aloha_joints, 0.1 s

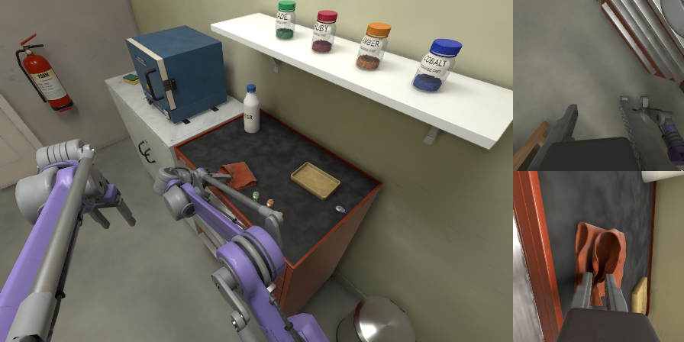R joints -38 60 109 -59 86 11, 650 101 925, 53 -63 -56, 24 -52 82, 16. L joints 25 3 102 3 83 -19, 395 356 1042, 5 1 -100, 10 -99 0, 55. Torso joints 321. Camera 38 -2 1603, 69 -1 -72, -2 -100 0
[0.430, 0.051, 1.776, 0.050, 1.441, -0.328, 0.69, -0.664, 1.043, 1.900, -1.030, 1.508, 0.194, 0.20, 0.321]

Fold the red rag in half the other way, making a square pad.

[0.428, 0.050, 1.775, 0.050, 1.441, -0.327, 0.69, -0.685, 1.015, 1.874, -1.005, 1.522, 0.207, 0.17, 0.321]
